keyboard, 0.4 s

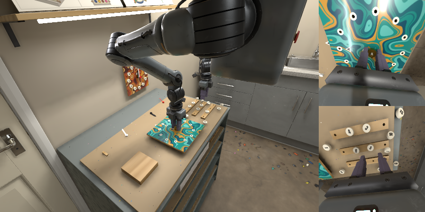R 271 529 960, 0 100 0, 60 0 80, 36. L 57 568 696, 0 100 0, 73 0 -68, 25. Base. Camera 633, -4 52 85, 100 7 0

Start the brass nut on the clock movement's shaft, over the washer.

L> e48 x25
